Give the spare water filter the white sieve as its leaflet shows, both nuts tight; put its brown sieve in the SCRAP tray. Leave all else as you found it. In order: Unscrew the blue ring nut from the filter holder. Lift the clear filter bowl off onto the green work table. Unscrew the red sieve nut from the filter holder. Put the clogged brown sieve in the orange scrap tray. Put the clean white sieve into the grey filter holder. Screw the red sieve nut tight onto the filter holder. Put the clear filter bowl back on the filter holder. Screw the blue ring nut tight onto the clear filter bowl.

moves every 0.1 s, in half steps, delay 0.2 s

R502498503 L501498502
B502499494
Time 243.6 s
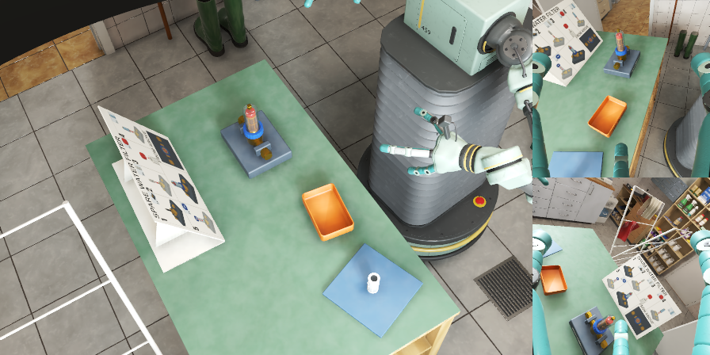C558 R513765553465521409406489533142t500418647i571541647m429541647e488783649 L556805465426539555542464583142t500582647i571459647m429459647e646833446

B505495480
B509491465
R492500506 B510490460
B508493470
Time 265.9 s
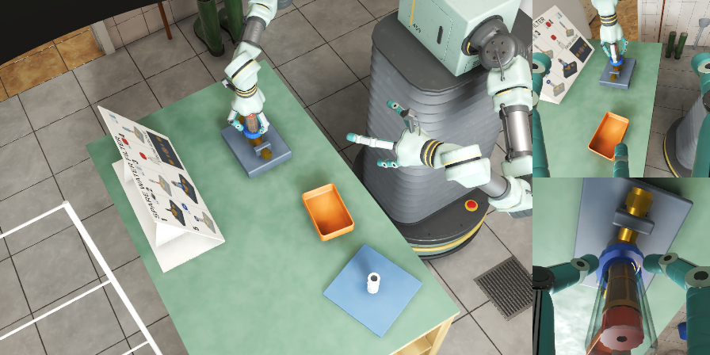C558 R458869533500600500600500509052t500466647i529517647m471517647e483802600 L539805472432539562551464578142t500582647i571459647m429459647e627833444

R502498503500646500500
R502496503500648500500
R502498503500648500500
R502498503498648501500
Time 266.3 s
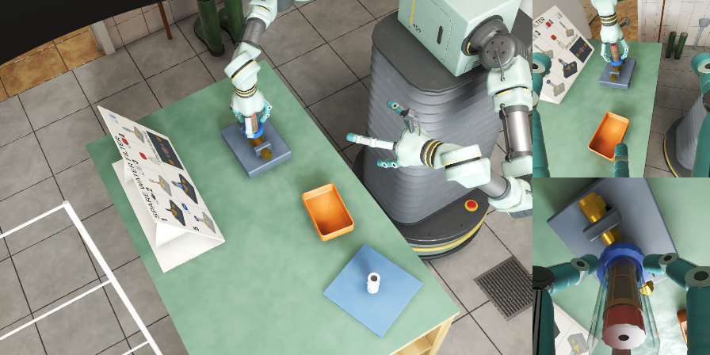C558 R458869533500600500573500431052t500466647i529517647m471517647e483804600 L539805472432539562551464578142t500582647i571459647m429459647e627833444

R502498503498646501500
R502498503498644501500
R502498503499610498500e502522493
R502498503499564498500
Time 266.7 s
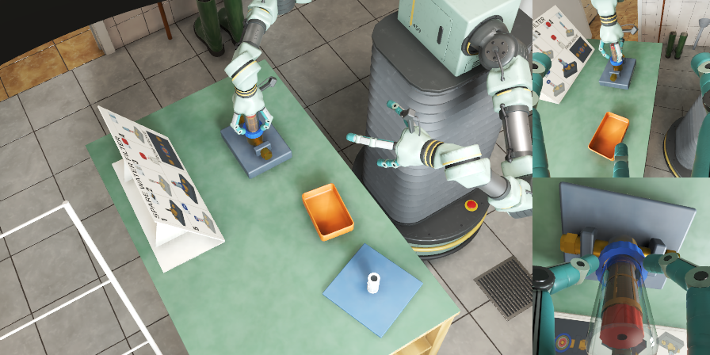C558 R458868533500600500496500400052t500466647i529517647m471517647e483807600 L539805472432539562551464578142t500582647i571459647m429459647e627833444

hold
hold
hold
hold
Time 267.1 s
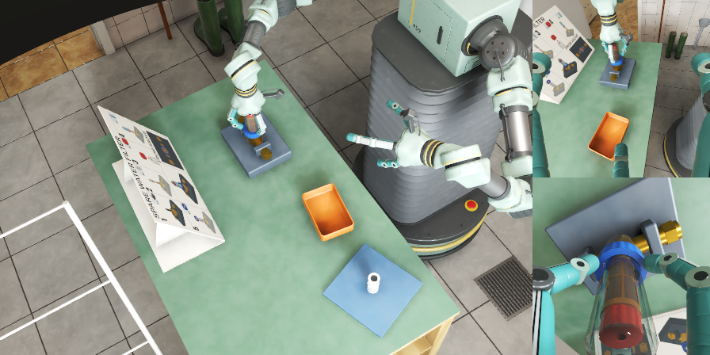C558 R458868533500600500459500409052t500466647i529517647m471517647e483809600 L539805472432539562551464578142t500582647i571459647m429459647e626833444

R501502504t500503499i498499499m502498499
R501510504t500510497i489494496m511493496
R501516504t500503499i498499499m502498499
R500516503t500510497i488493496m512493496
R501518504500486500500t500497502i503502503m498501502
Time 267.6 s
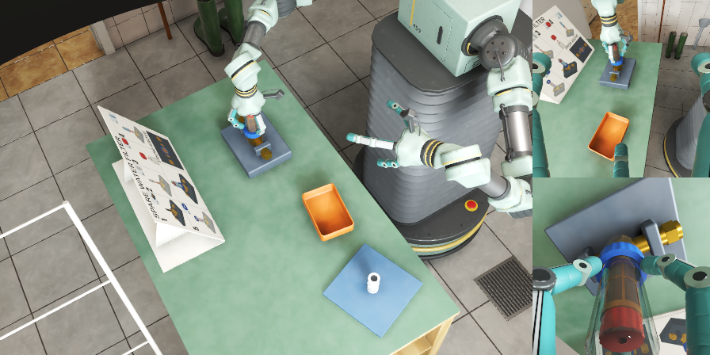C558 R458869533500600499459499409042t500471645i524514644m474515645e483810600 L539805472432539562551464578142t500582647i571459647m429459647e626833444

R501514504503452500500
R501512504503418500500t500496502i505503504m498502502
R500512503503396500500i507503503
R501510504500388500500t500496501i507503504m499503501
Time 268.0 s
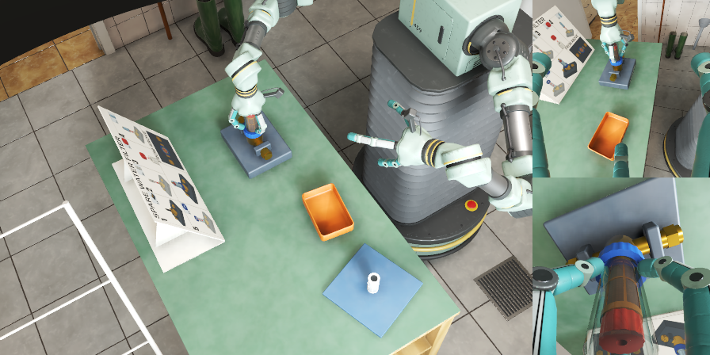C558 R458869533500600500479500402042t500471646i523514645m473514647e483809600 L539805472432539562551464578142t500582647i571459647m429459647e626833444

R501510504500386500500t500496501i508503504
R499508506500384500500i509504504
R502508506501384502500i510503504m500499500
R502508506501384502500i511503504m500499499
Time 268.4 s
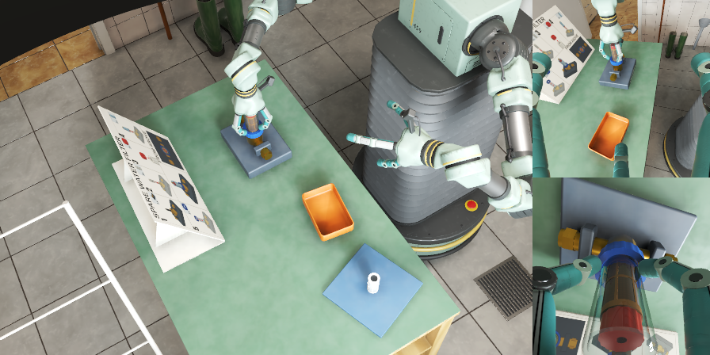C558 R458869533501600499541499409046t500467647i523516645m473517647e483806600 L539805472432539562551464578142t500582647i571459647m429459647e626833444

R502508506501384502500t500501500i511502504
R502508506501384502500t500502499i512502503
R502506506501384502500i513502504
R500506507500384503500
